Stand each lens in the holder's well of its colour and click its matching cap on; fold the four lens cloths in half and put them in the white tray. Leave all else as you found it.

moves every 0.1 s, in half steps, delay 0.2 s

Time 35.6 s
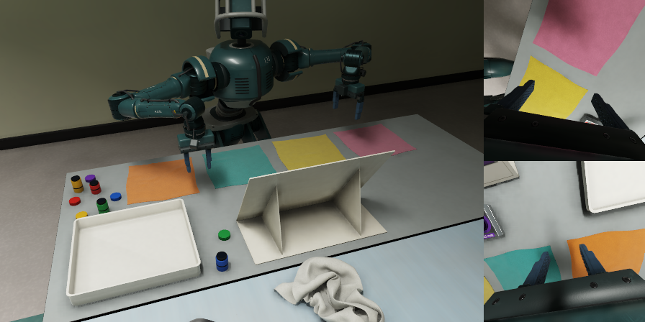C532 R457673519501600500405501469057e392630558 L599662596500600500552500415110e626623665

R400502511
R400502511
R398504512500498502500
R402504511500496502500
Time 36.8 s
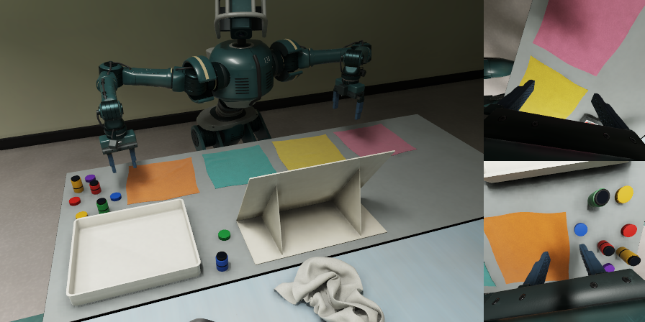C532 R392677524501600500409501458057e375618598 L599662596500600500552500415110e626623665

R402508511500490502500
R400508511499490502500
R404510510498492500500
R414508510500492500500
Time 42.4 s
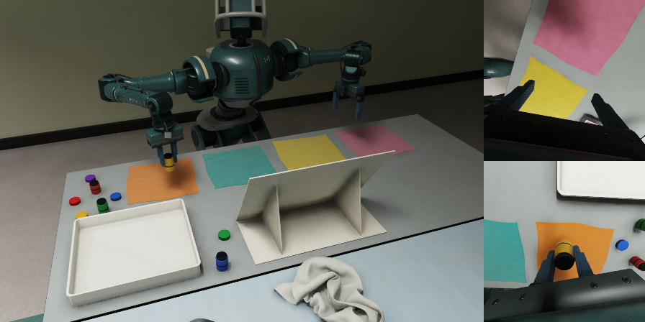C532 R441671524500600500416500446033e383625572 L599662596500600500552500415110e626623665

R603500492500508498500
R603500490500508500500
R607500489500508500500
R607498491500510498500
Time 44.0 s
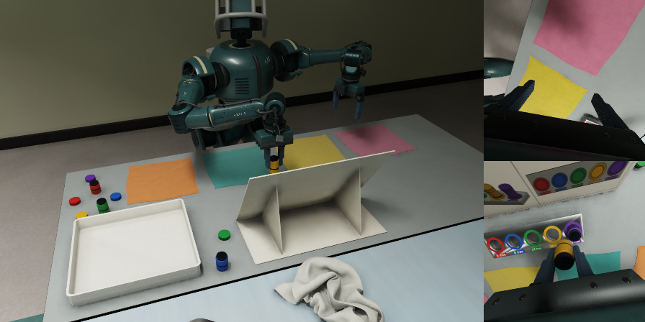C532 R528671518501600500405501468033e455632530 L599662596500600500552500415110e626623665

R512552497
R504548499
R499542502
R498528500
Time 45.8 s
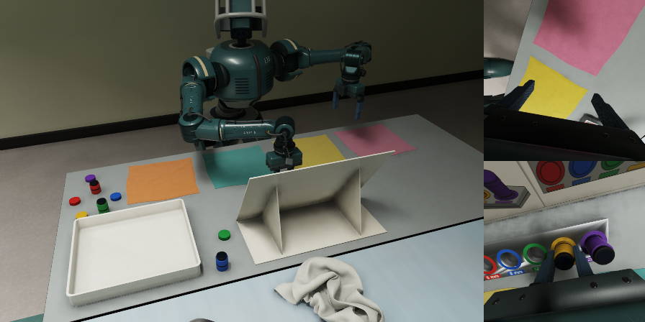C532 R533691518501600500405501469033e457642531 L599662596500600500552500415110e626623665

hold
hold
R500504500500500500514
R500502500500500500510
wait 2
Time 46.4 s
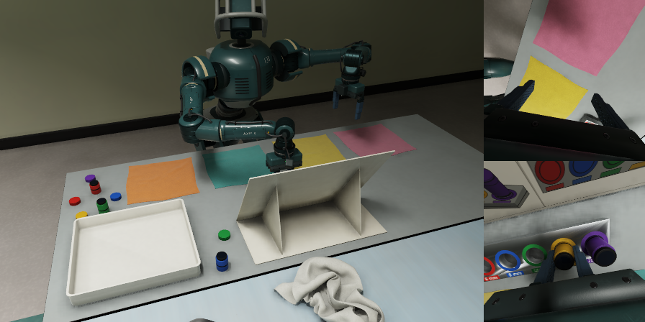C532 R533692518501600500405501469041e457642531 L599662596500600500552500415110e626623665

hold
hold
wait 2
R500486500
R500470500
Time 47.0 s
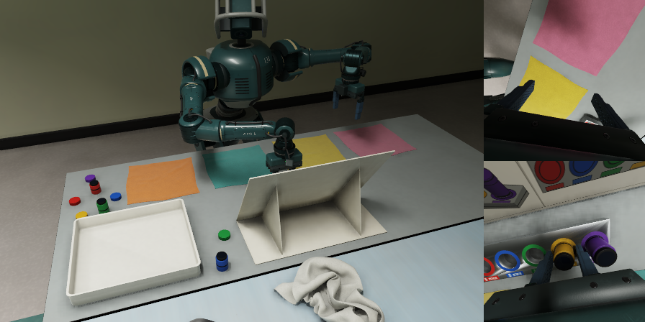C532 R533692518501600500405501469043e457642531 L599662596500600500552500415110e626623665

R502448500
R498434500e501464496
R479430499
R454436497500500500505
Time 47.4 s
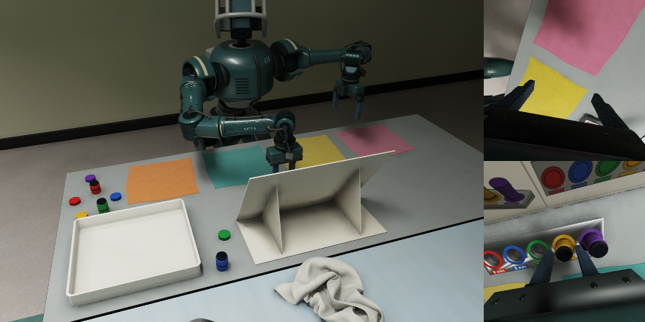C532 R533682518502600499405501469043e458637530 L599662596500600500552500415110e626623665

R427460496
R410486496
R398500497502500501500
R398500497
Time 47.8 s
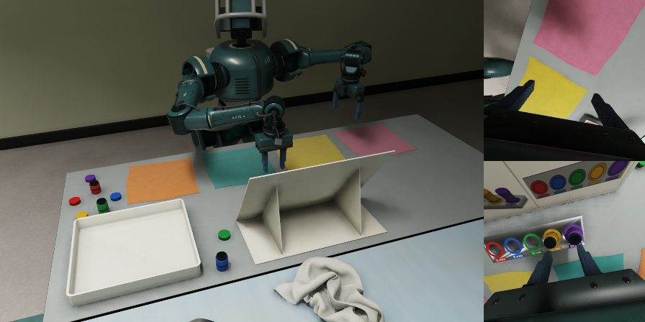C532 R519673517502600499405501469048e444634530 L599662596500600500552500415110e626623665

R396500496
R396500496500500500503
R396500496
R398498495e415486540
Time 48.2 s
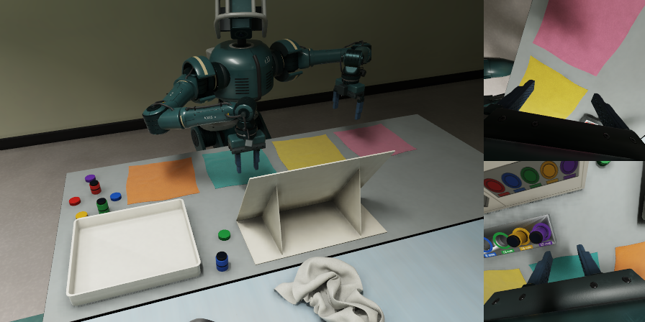C532 R497673516502600499405502469052e424634535 L599662596500600500552500415110e626623665

R398500495
R396500496500500502503
R396502496
R397502493
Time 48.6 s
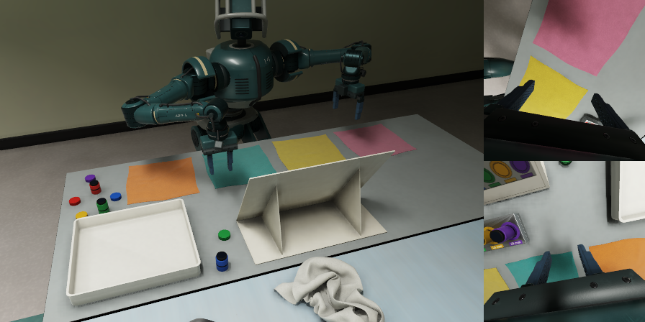C532 R475673514502600499405501469054e406632545 L599662596500600500552500415110e626623665

R394504490
R394506488502500500503
R398506489
R400506486
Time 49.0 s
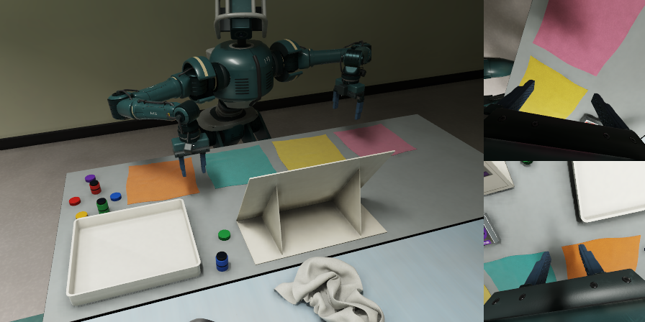C532 R453674512502600500405502468057e392630557 L599662596500600500552500415110e626623665

R399508484
R399510483
R399510483499502502500
R397510483
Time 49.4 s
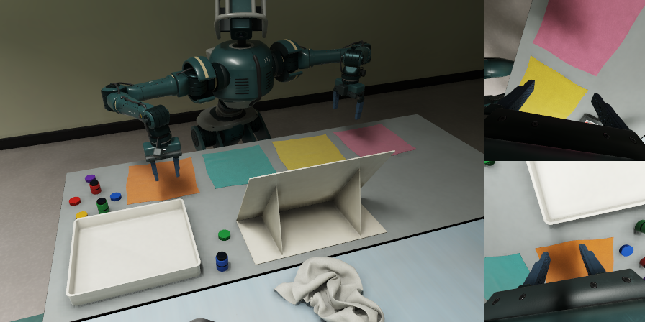C532 R432676508502600500405502468057e385628568 L599662596500600500552500415110e626623665

R400514480
R398514479
R401514478
R401514478
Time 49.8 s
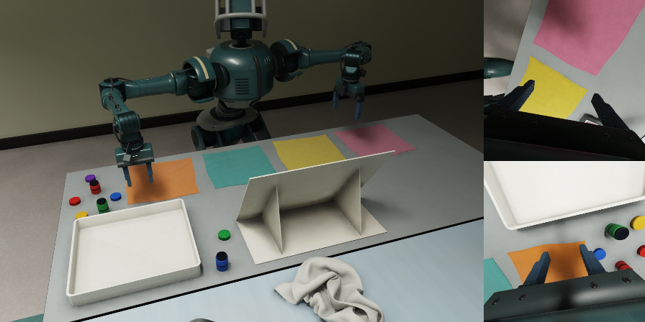C532 R410679504502600500405501469057e381626574 L599662596500600500552500415110e626623665

R410514480
R421512481
R436510485
R451508488
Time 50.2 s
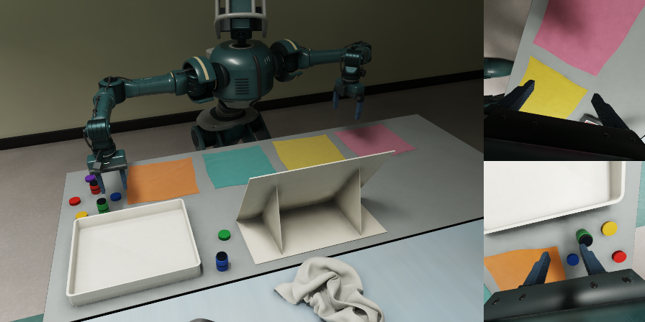C532 R391682499502600500405502469057e381625574 L599662596500600500552500415110e626623665

R467506492
R482502494
hold
R498500500
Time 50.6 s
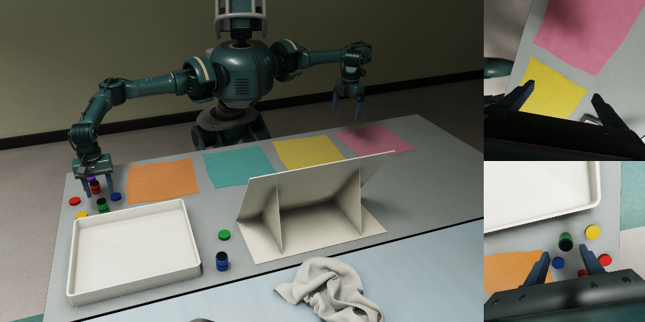C532 R384683497502600500405502469057e382626573 L599662596500600500552500415110e626623665

hold
hold
R502510500500500500503
R502520500500500500496
R502532500
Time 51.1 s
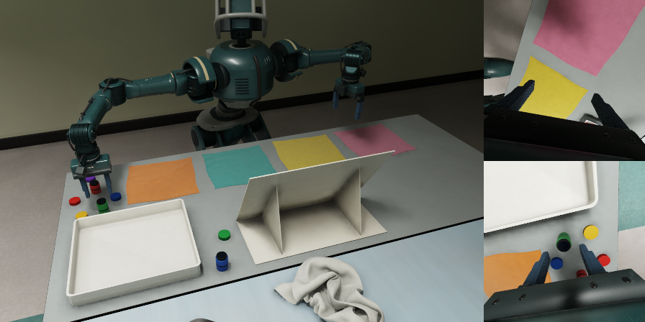C532 R384684497501600500405501469058e382626573 L599662596500600500552500415110e626623665

R501540498500500502494
R501542498
R502536500
R500526500
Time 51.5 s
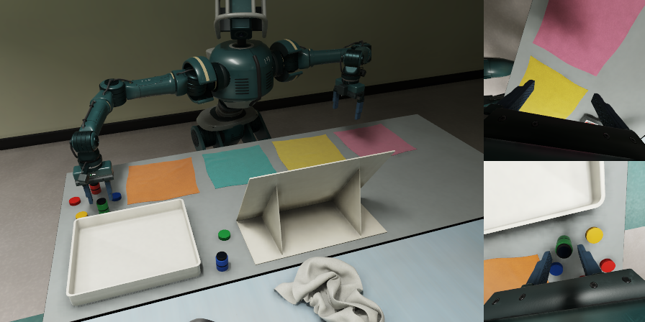C532 R384691496501600500405501469050e383626572 L599662596500600500552500415110e626623665

R500516500
R500508500
hold
hold
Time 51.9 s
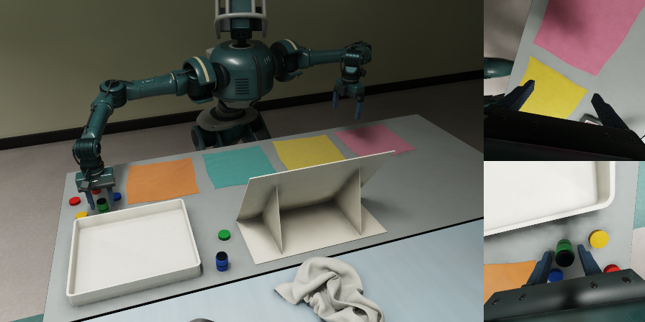C532 R384695496501600500405501469050e383627571 L599662596500600500552500415110e626623665

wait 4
R500498500
hold
hold
hold
R500500500500500500460
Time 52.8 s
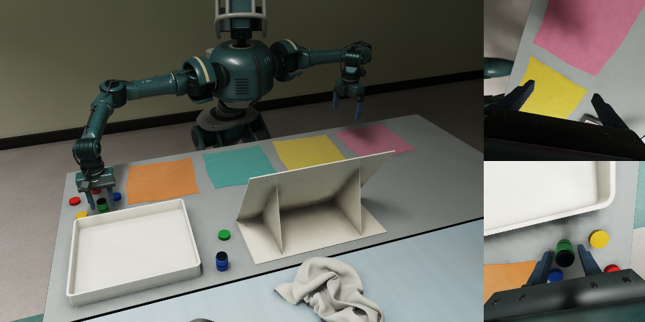C532 R384695496501600500405501469050e383627571 L599662596500600500552500415110e626623665

R500500500500500500460
R500500500500500500460
R500500500500500500461
hold
hold
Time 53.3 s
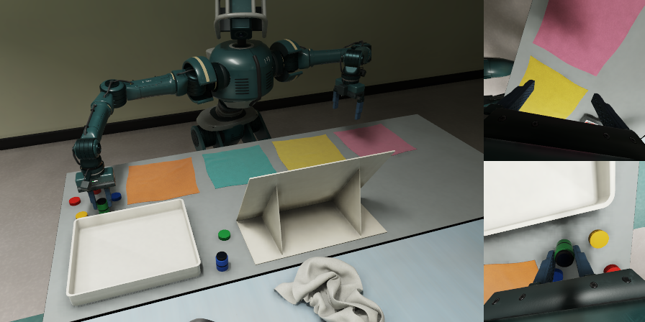C532 R384695496501600500405501469034e383627571 L599662596500600500552500415110e626623665

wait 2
R500488500
R500472500
R500450500
R504436501
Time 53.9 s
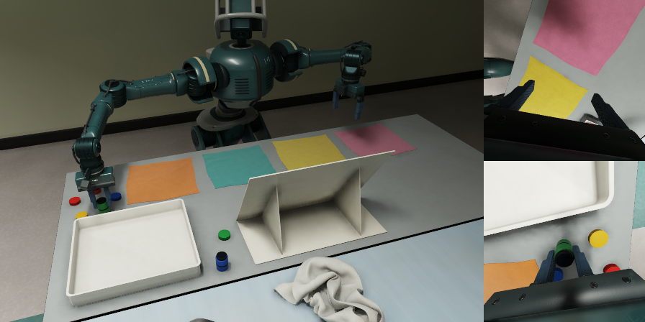C532 R384693496501600500405501469033e383626572 L599662596500600500552500415110e626623665

R522428505e494504508
R544430510
R570450515
R588478521
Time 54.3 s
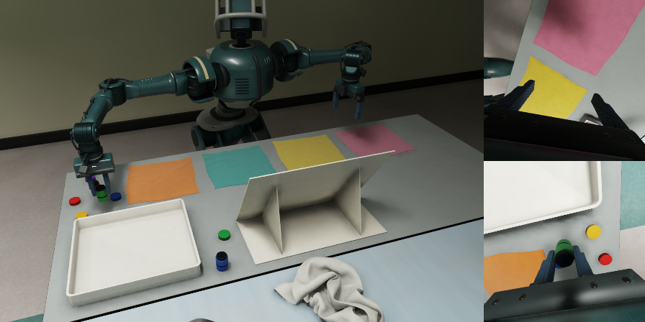C532 R388678497500600499405500469033e382626573 L599662596500600500552500415110e626623665

R599492524
R599494524500500498500
R601492524
R601492524
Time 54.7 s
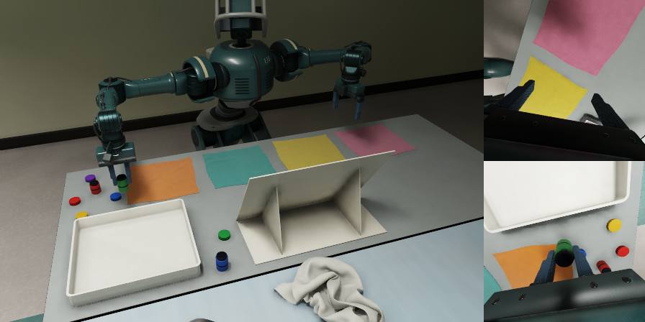C532 R408674503500600499405500469033e381626574 L599662596500600500552500415110e626623665

R601492524
R599492522
R601494522
R602494521
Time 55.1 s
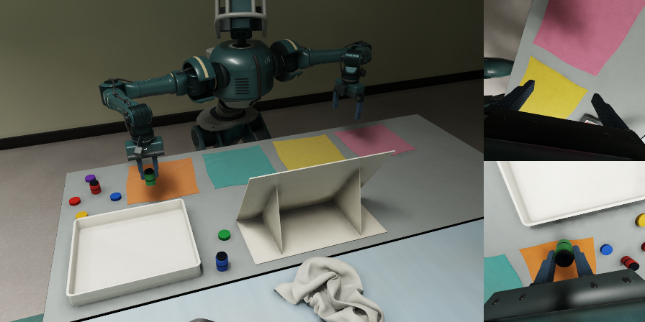C532 R428673508500600499405500469033e384627570 L599662596500600500552500415110e626623665

R600494520
R598494518
R601496516
R603496515e551510440
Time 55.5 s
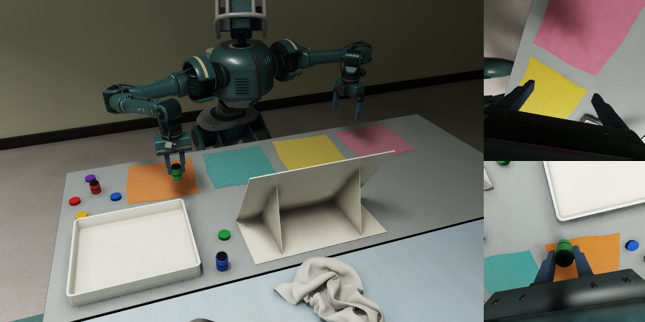C532 R449671513500600499405500469033e390629560 L599662596500600500552500415110e626623665

R602496513e557506440
R602496513e567504440
R602498511502500500500
R599498510
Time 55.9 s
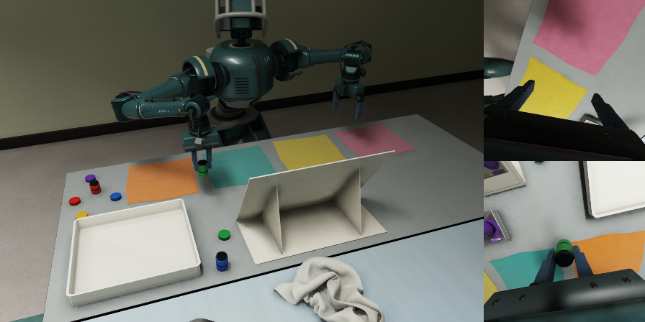C532 R471671516500600499405500469033e403631547 L599662596500600500552500415110e626623665

R601498509
R603498507
R602498505
R602500505
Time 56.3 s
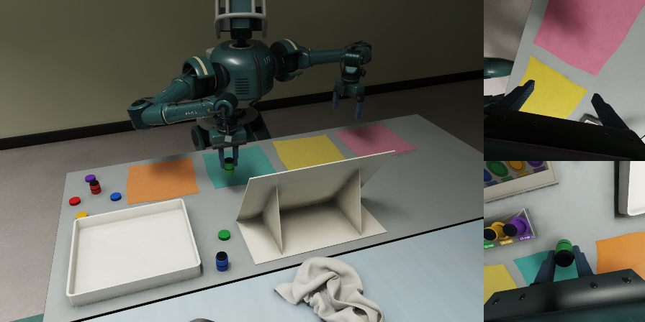C532 R492670519500600500405500470033e421633536 L599662596500600500552500415110e626623665

R598500506
R598500506e592494481
R600498505e594490486
R602498505
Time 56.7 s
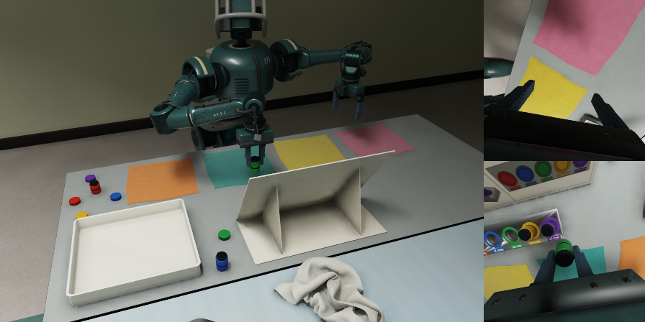C532 R514670520500600500405500470033e441633531 L599662596500600500552500415110e626623665

R600500505
R598500504
R590504504
R575512504
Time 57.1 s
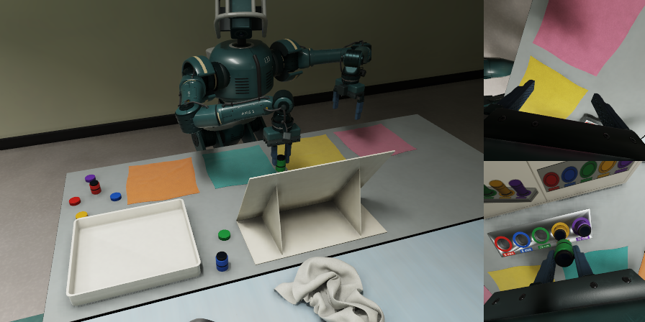C532 R535670522500600501405500470033e462632531 L599662596500600500552500415110e626623665

R550528502
R525542502
R508550500
R502548500
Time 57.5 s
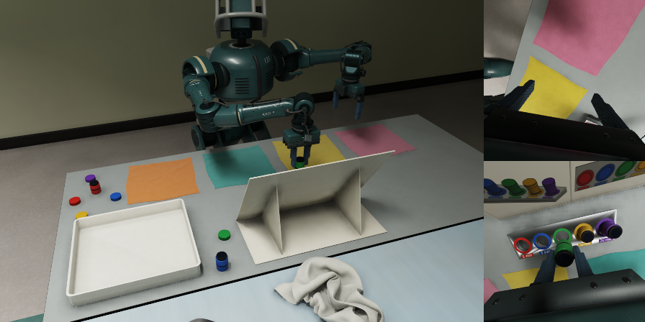C532 R547675523500600500405500470033e472634533 L599662596500600500552500415110e626623665

R500538500e494512500
R500524500
R500510500
hold
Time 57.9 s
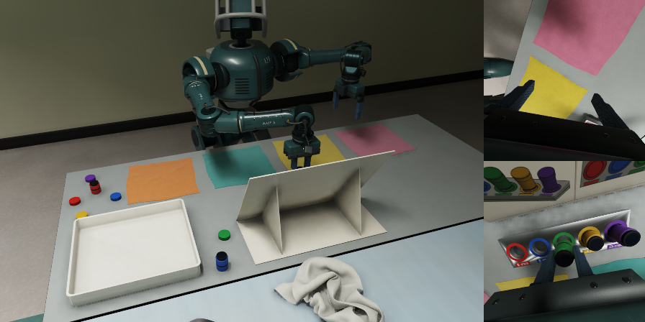C532 R547683523500600500405501469033e472637533 L599662596500600500552500415110e626624665

hold
hold
R500508500
R500518502
R500522502
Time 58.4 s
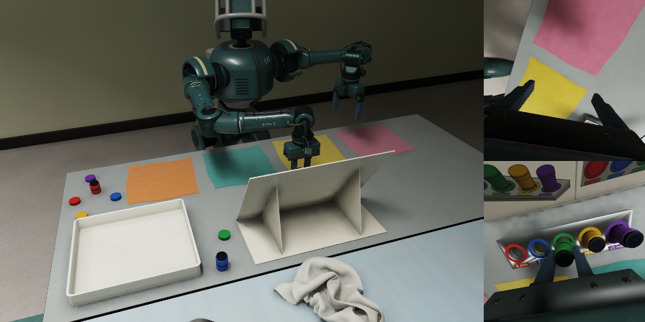C532 R547684523500600500405501469033e472638533 L599662596500600500552500415110e626623665

R500518500
R500516500
R500516500
R500516500
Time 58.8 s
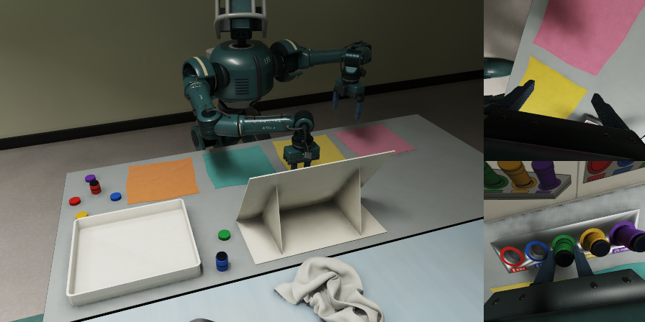C532 R547689523500600500405501470033e472640533 L599662596500600500552500415110e626623665

R500514500
R500508500
hold
hold
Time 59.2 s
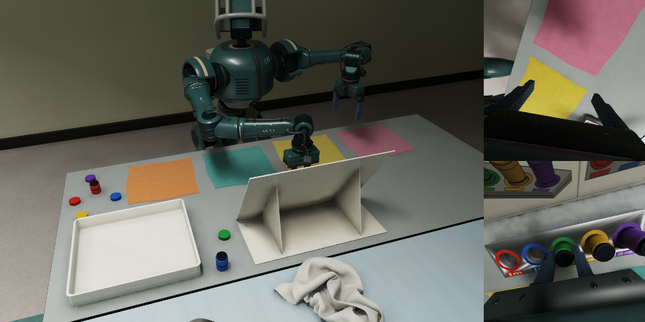C532 R547691523500600500405501470033e472641533 L599662596500600500552500415110e626623665

R500502500500500500514
R500502500500500500510
hold
R500498500
hold
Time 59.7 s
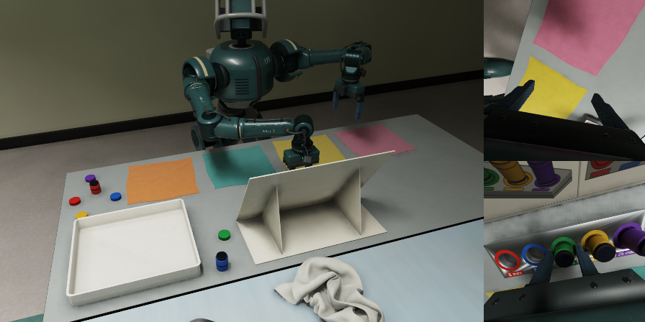C532 R547691523500600500405501470043e472641533 L599662596500600500552500415110e626623665

hold
hold
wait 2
R502486500
R502468500
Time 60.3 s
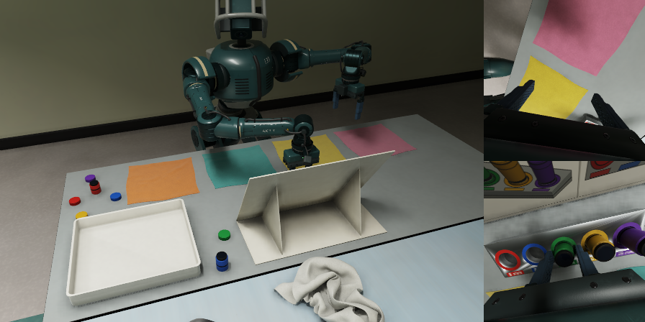C532 R547691523500600500405501470043e472641533 L599662596500600500552500415110e626623665

R502446500
R496434499500500500504
R477430491
R452440483496498499500
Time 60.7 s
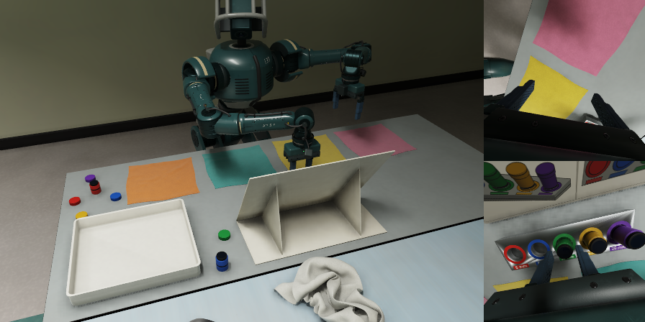C532 R547681523501600500405501469046e472637533 L599662596500600500552500415110e626623665

R426464476493498498500e428482485
R410486469491498498500e408492488
R400500466491500498500e395496494
R398502466491500498504e397504501 Le500502502
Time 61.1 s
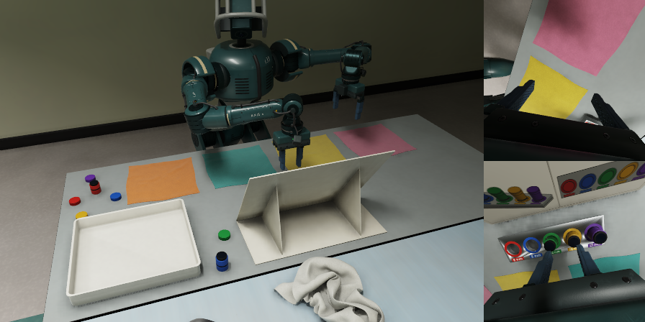C532 R533673518502600495405501468047e458633530 L599662596500600500552500415110e626623665

R398500466491498496500e395502508
R400498466489498497500 Le500496498
R398500466489498499500
R398498466489498499504
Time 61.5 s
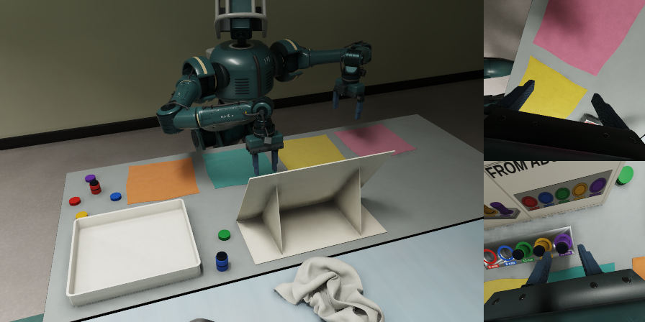C532 R512673510505599488405501467051e436633531 L599662596500600500552500415110e626624664

R396502465491500498500
R400500466491500496503
R400500464489498497500
R405500460489498499500
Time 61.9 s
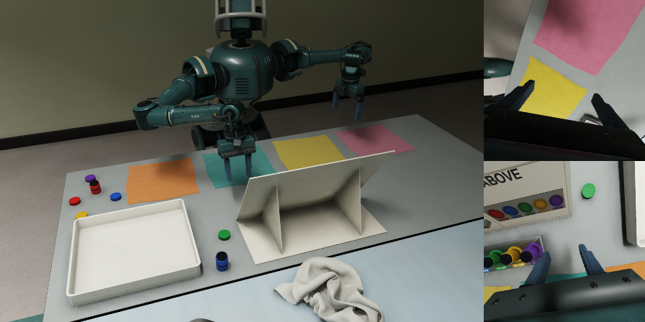C532 R491673502508598481406501467058e416632539 L599662596500600500552500415110e626623665

R412502448489498497500
R425506432486498495500
R449510412482500494500
R476514399480500495500
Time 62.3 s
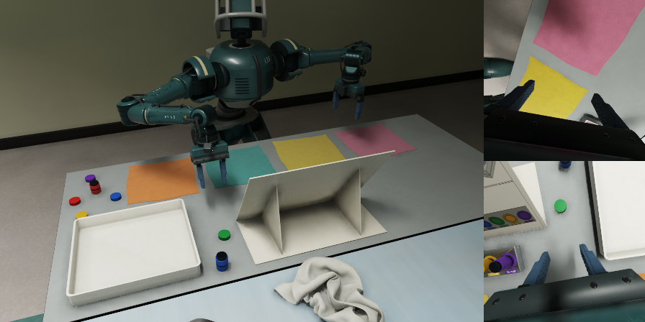C532 R473673491511595472406501465058e403632547 L599662596500600500552500415110e626623665

R504518396480500495500
R523518395482500494503
R535518396482500494500
R540518399482500494497e563512463
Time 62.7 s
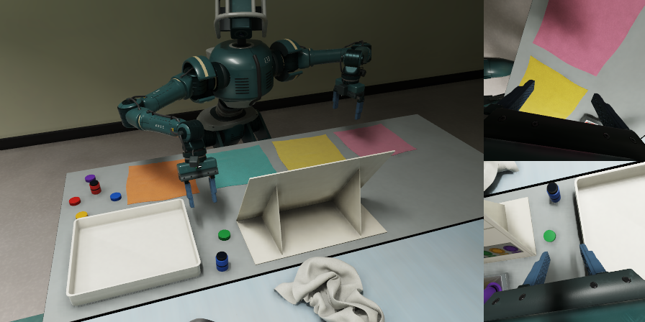C532 R472677469515590460406500465059e408635543 L599662596500600500552500415110e626623665

R536516408484498494500e562512468
R533512417484498494494e557508473
R528512433488500495500e554510478
R524508447491500496500e546508484
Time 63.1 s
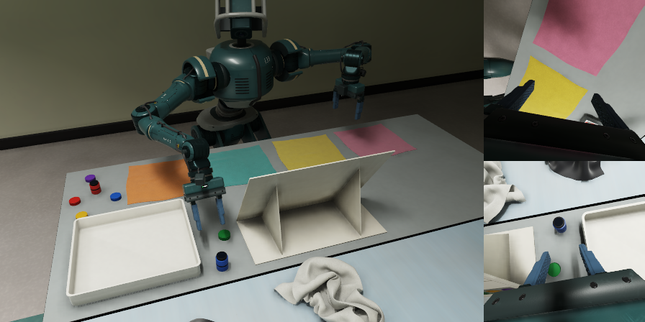C532 R479680450520585451407501464055e421637536 L599662596500600500552500415110e626623665

R518504465493500498500
R511502479
R506500490498500499500
hold
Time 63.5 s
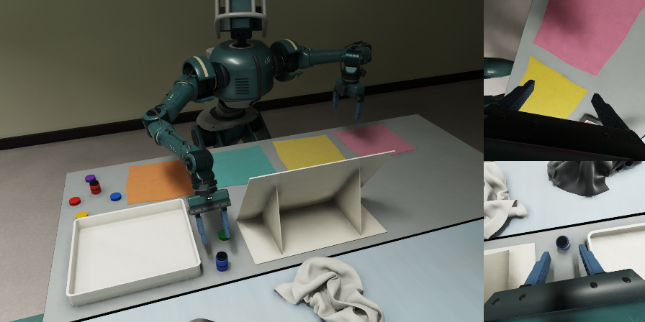C532 R482681441521582447407501464055e429638534 L599662596500600500552500415110e626623665

hold
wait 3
R502502500
hold
hold
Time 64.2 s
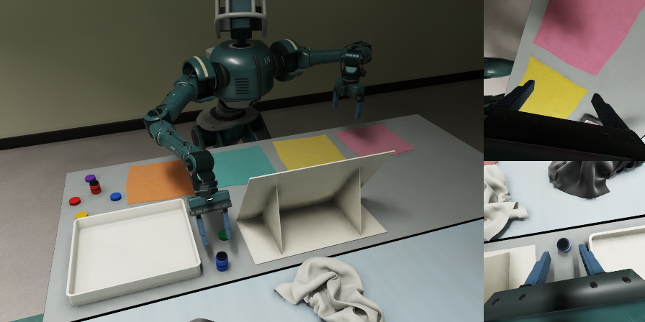C532 R483681441522582447407501464055e429639534 L599662596500600500552500415110e626623665

hold
R501510498500502500503
R504522491500502500497
R508534483
R510538481500500500494
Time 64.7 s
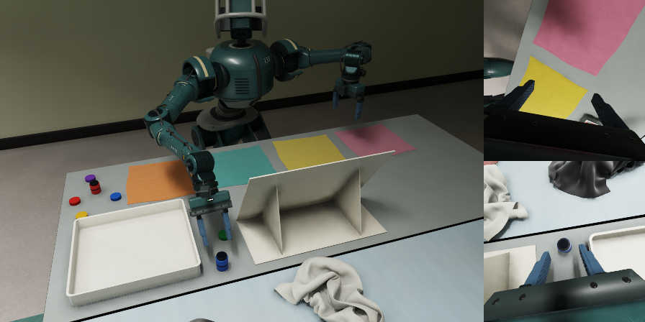C532 R483683440521582446406501465058e431639533 L599662596500600500552500415110e626623665

R510538481
R508536483
R505526486
R502518491498500500500
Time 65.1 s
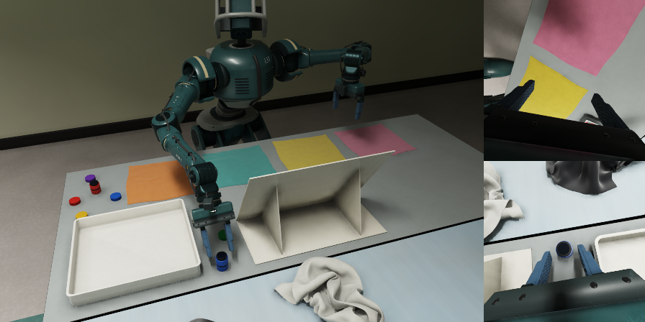C532 R485691437521582447406501465051e438643532 L599662596500600500552500415110e626623665

R501508496
R501502498500500500503
hold
R500498500500500500497
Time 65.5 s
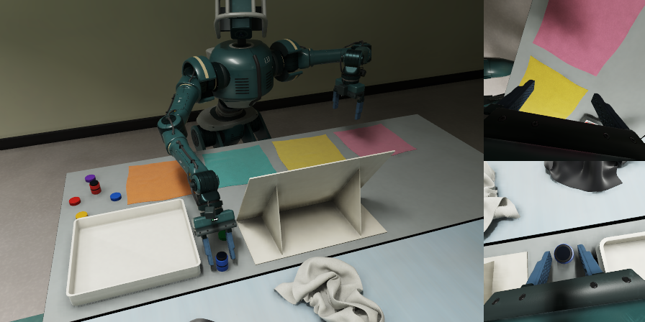C532 R486694435521581446406501465051e440644532 L599662596500600500552500415110e626623665

hold
hold
hold
R500500500500500500460
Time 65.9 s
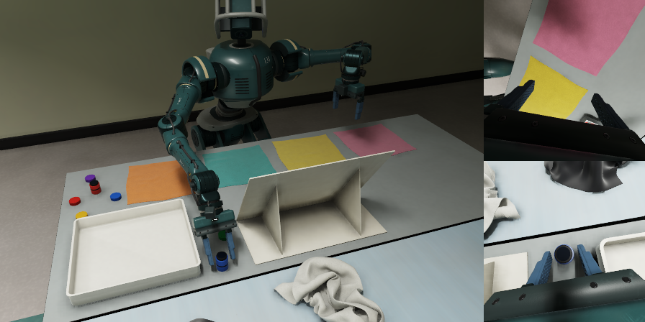C532 R486694435521582446406501465050e440644532 L599662596500600500552500415110e626623665

R500500500500500500460
R500500500500500500460
hold
hold
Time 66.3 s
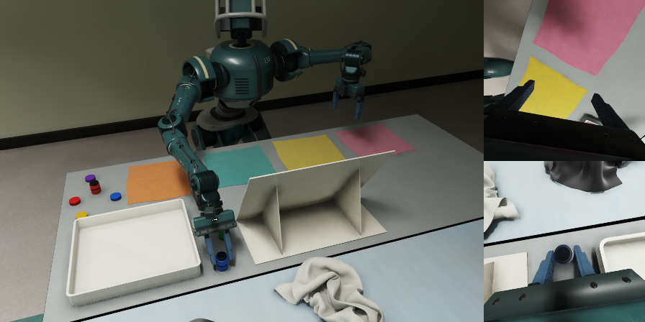C532 R486694435521582446406501465034e440644532 L599662596500600500552500415110e626623665

hold
R500488502
R500472506
R497450513
R492438525
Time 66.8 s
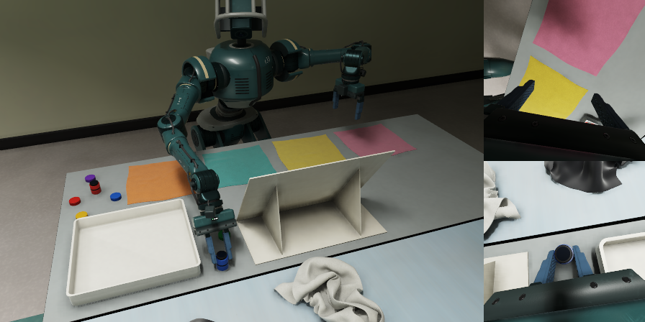C532 R486692436521582446406501465033e439643532 L599662596500600500552500415110e626623665

R484444551
R475456579e402478529
R469470597e396478539
R470478601
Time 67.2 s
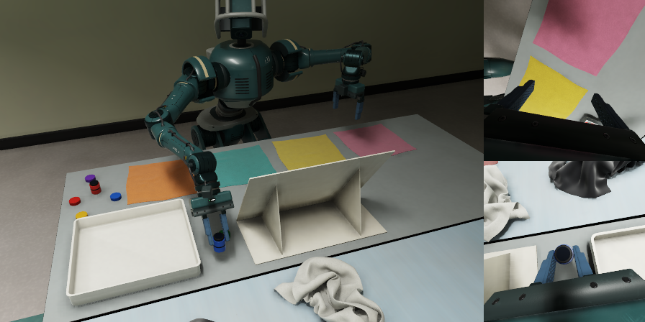C532 R482680445521581446406501465033e424638535 L599662596500600500552500415110e626623665

R469482599
R469482597
R469482599
R474482601
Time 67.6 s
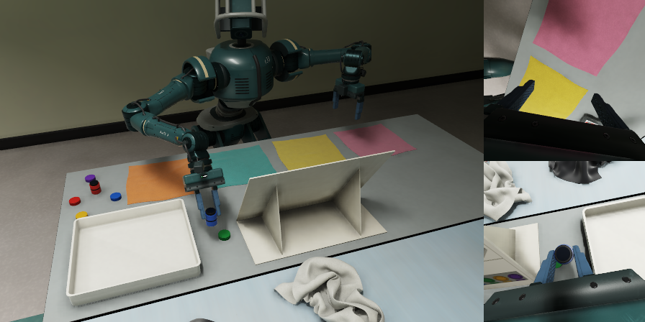C532 R475675466521581445406500465033e406635545 L599662596500600500552500415110e626623665

R486482600
R501482603
R527484596
R551488588
